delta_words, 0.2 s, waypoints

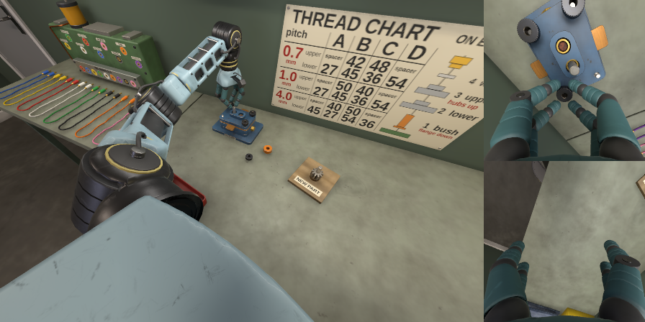R 406 244 -36, -1 100 -1, -4 1 100, 112, tips 19 -66 131, 19 66 131, -19 66 131, -19 -66 131. L -44 420 610, 0 100 0, -83 0 -55, 10, tips 19 13 131, 19 -13 131, -19 -13 131, -19 14 131. Base. Head 47 52. Camera 513, 0 79 61, 100 0 0

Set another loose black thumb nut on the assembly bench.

R right 0 cw 1i500500500m500500500r500500500 L right 3 up 15 away 8 cw 21 open 23t500512500i500489500m500489500r500511500 B500500500 E499499
